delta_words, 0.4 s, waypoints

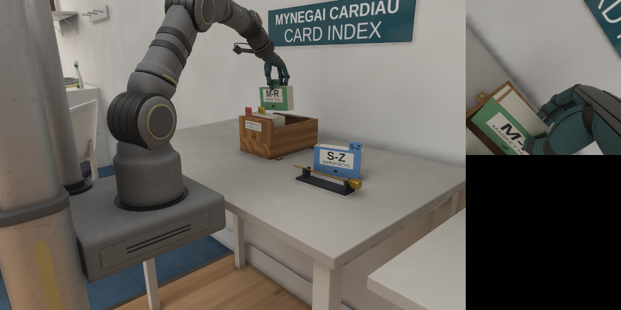R 134 133 1145, 5 100 -6, 80 0 61, 25, tips 13 20 104, 18 58 105, 3 58 105. Base. Camera 344, -1 30 95, 100 4 0

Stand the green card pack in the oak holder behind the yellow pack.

R left 2 down 26 near 2 ccw 1 close 15t501513497i499492498m500497499 B500500500
